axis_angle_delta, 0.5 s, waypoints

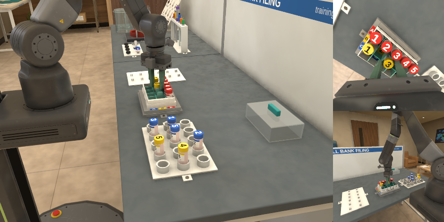R 424 151 83, 0 0 -100, 71 -70 0, 35. Base. Camera 288 -889 502, 14 88 -46, 98 -18 -3

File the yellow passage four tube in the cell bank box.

position: 0.0 -1.9 3.9; rotation: -0.81 -0.47 0.35 0.1
base: 0.0 0.0 0.0
